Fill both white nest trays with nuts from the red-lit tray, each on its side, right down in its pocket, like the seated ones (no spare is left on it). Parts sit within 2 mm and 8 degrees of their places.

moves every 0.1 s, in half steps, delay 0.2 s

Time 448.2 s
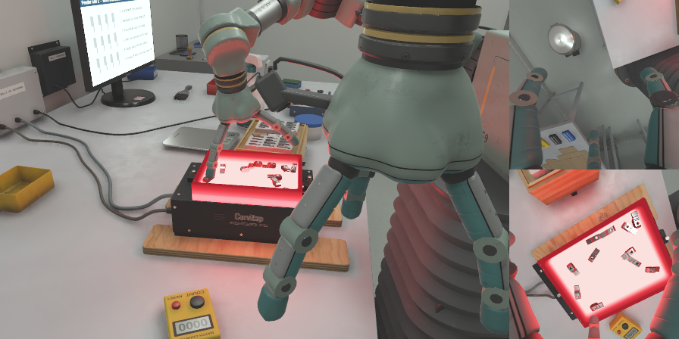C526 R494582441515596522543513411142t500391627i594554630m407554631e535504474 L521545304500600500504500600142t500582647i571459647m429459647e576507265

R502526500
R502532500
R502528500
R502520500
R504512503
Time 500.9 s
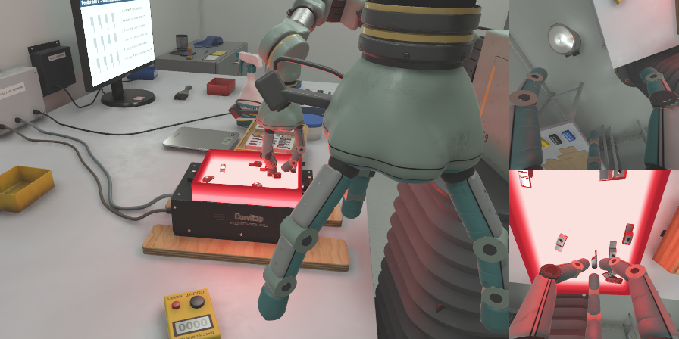C526 R512589437500600500554500584018t500483647i515509647m485508647e543509497 L521545304500600500504500600142t500582647i571459647m429459647e576507265

R502500502t500505500m504497500
Rt500505500i495497500m505497500
Rt500505500i495497500
Rt500505500i495497500m505497500
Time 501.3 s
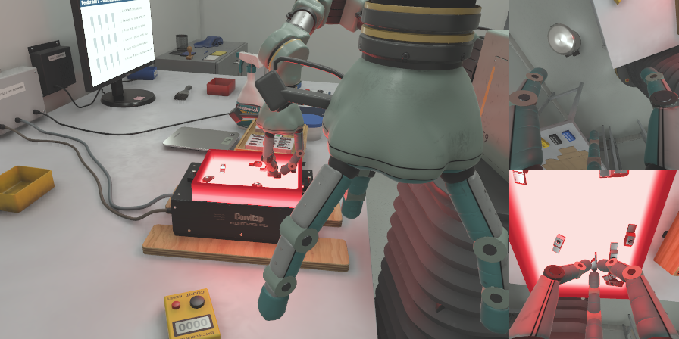C526 R512591437500600500554500584010t500487647i511507647m489507647e543510497 L521545304500600500504500600142t500582647i571459647m429459647e576507265

Rt500505500i499499500m500500499
Rt500503498i495497497m505497497
Rt500507496i489493494m510494494
Rt500511493i484490490m515491491
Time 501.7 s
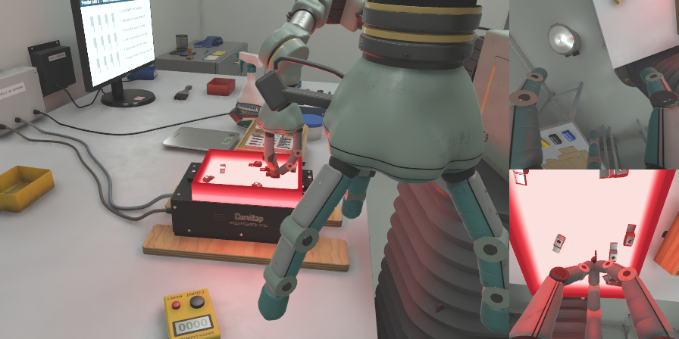C526 R512591437500600500554500584002t500492647i508505648m492505647e543510497 L521545304500600500504500600142t500582647i571459647m429459647e576507265

Rt500512494i484490490
Rm515492491
hold
Rt500511494i486490490m513493492
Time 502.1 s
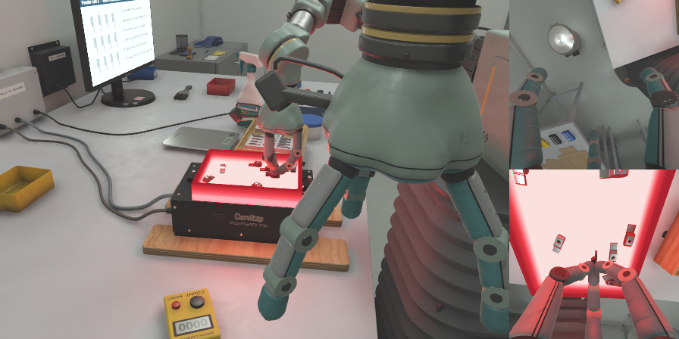C526 R512591437500600500554500584000t500492647i507505647m493504646e543510497 L521545304500600500504500600142t500582647i571459647m429459647e576507265

Rt500512494i485490490m515492491
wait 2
R502492502
R502484502
R502472502t500510494i487491491m512493492
R504462501
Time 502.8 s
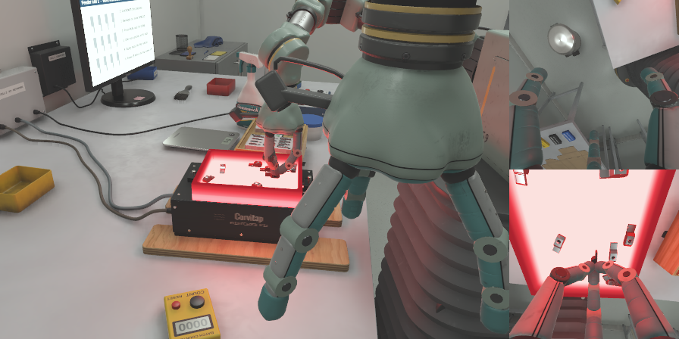C526 R512591437500600500554500584000t500493647i506506647m494503646e543510497 L521545304500600500504500600142t500582647i571459647m429459647e576507265

R504462501e509472496
R502468500t500510495e505478493
R502478502
R502484502
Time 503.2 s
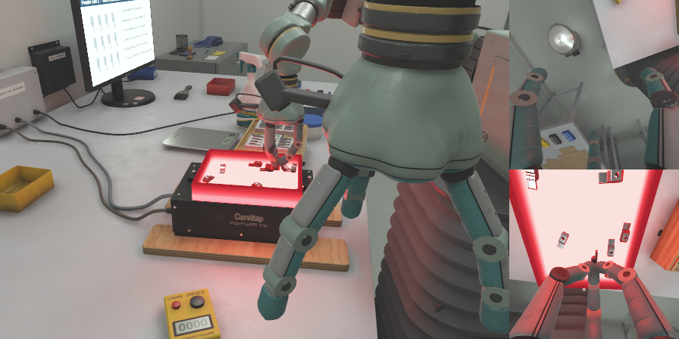C526 R512585437500600500554500584000t500493647i506506647m494503646e544507497 L521545304500600500505500600142t500582647i571459647m429459647e576507265

hold
hold
hold
hold
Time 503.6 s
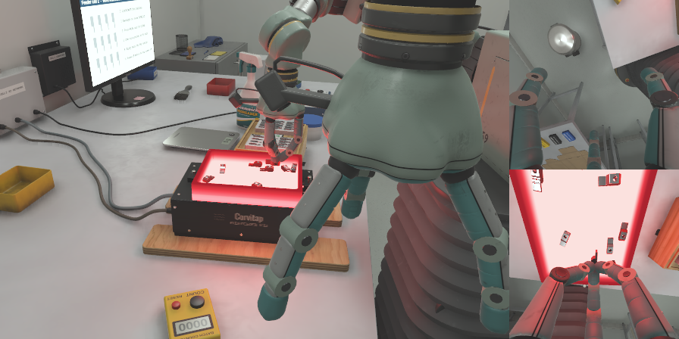C526 R512583437500600500554500584000t500493647i506506647m494503646e545505497 L521545304500600500504500600142t500582647i571459647m429459647e576507265

R502476509500510500500
R502456521500524500500
R500444541500550500500
R500444561500574500500
R499452577500594500500
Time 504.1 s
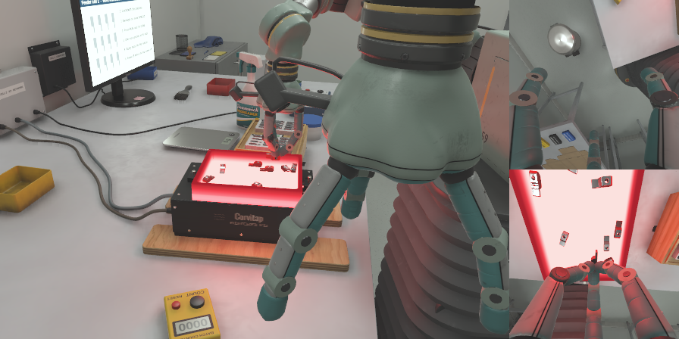C526 R512579439500600500560500580000t500493647i506506647m494503646e546503498 L521545304500600500505500600142t500582647i571459647m429459647e576507265

R499462587500608500500
R498472591500614500500t500511494i486490490m513493492
R498480593500616500500i485489490m514493491
R498486593500618500500
